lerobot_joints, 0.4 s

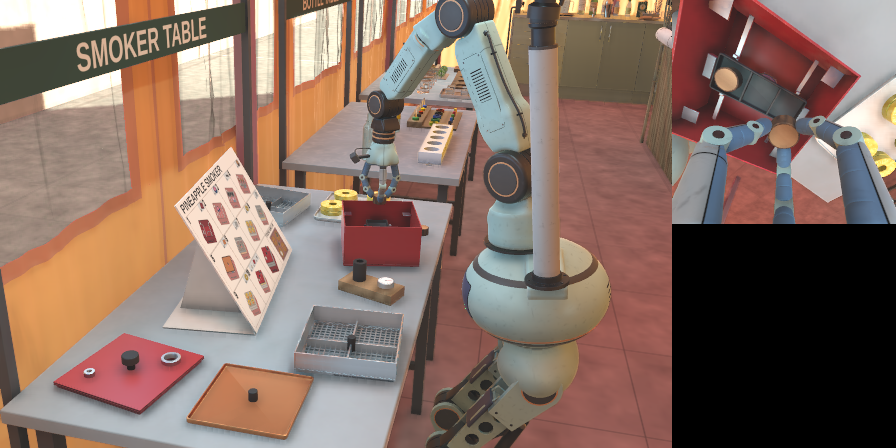R joints 35 14 121 8 38 35, 320 -226 152, 1 0 -100, 25 -97 0, 32, tips 0 -24 146, 21 12 146, -21 12 146. Torso joints 270. Base. Camera 46 1593 785, 20 -91 -37, -97 -22 2
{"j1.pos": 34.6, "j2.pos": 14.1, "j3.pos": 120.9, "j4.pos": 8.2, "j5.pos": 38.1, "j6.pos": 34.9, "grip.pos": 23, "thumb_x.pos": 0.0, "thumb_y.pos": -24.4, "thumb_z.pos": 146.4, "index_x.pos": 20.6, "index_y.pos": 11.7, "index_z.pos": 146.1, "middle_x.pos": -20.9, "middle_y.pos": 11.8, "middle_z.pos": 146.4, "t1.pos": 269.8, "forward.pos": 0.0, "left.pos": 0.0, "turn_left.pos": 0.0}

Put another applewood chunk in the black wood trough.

{"j1.pos": 34.0, "j2.pos": 18.3, "j3.pos": 121.7, "j4.pos": 8.3, "j5.pos": 33.1, "j6.pos": 35.0, "grip.pos": 12, "thumb_x.pos": 0.0, "thumb_y.pos": -16.0, "thumb_z.pos": 143.5, "index_x.pos": 10.4, "index_y.pos": 6.3, "index_z.pos": 141.2, "middle_x.pos": -9.8, "middle_y.pos": 5.5, "middle_z.pos": 141.4, "t1.pos": 269.8, "forward.pos": 0.0, "left.pos": 0.0, "turn_left.pos": 0.0}
